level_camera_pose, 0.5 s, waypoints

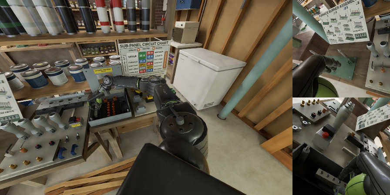R -338 481 457, -12 99 -10, -94 -15 -30, 2, tips 15 35 124, 16 59 124, 7 45 62, -10 43 56, -22 42 51. L -550 210 60, 0 100 0, 88 0 -48, 96, tips 15 12 123, 21 -106 124, 4 -106 125, -13 -107 122, -28 -104 102. Base. Head -61 40. Camera 1355, 0 64 77, 100 0 0
R415620364488599490406485470002t500500500i500500500m500500500r500500500l500500500 L363552265500600500588500452096t500500500i500500500m500500500r500500500l500500500 B500500500 E500500

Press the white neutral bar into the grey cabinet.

R415619364488599489406486470000t501512496i502492497l501500501 L362552265500600500588500452096
